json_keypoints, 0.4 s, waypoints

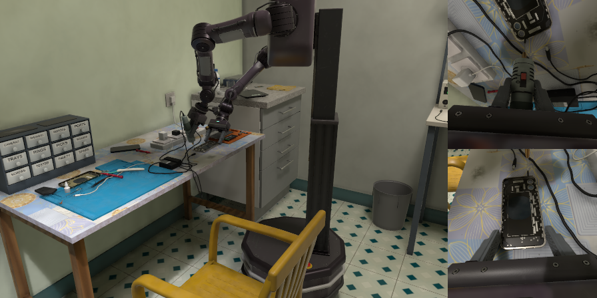R 450 -138 17, 19 69 -70, 96 -27 0, 76. L 519 27 104, 44 12 -89, -61 76 -20, 34. Base. Camera -81 1595 603, 25 -91 -33, -97 -26 -2
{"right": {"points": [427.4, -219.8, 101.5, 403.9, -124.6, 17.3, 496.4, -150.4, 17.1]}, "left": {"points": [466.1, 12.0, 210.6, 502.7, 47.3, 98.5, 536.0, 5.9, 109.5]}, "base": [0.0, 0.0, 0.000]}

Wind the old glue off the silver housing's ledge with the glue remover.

{"right": {"points": [427.6, -219.9, 101.6, 407.5, -125.8, 17.3, 492.9, -149.6, 17.0]}, "left": {"points": [457.6, 14.8, 209.5, 504.8, 37.9, 101.2, 517.1, 22.6, 105.1]}}
